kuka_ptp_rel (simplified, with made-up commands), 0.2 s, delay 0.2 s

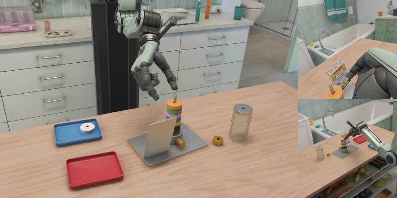R joints 0 8 103 -14 -58 74, 719 -8 1020, 58 37 -72, 54 -84 0, 46, tips 19 12 149, 19 101 150, 7 52 90, -14 48 80. Torso joints 769. Camera 1489 -292 1438, -84 26 -48, 28 96 3

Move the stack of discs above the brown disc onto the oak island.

PTP_REL {A1 -0.71, A2 0.83, A3 -6.39, A4 -2.00, A5 5.11, A6 2.92}
GRIP(40.7)
SET_thumb({thumb_x 0.1, thumb_y -1.3, thumb_z 0.0})
SET_index({index_x 0.0, index_y -1.0, index_z 0.0})
SET_middle({middle_x 1.0, middle_y 0.0, middle_z 0.3})
SET_ring({ring_x 0.0, ring_y 1.0, ring_z -0.2})
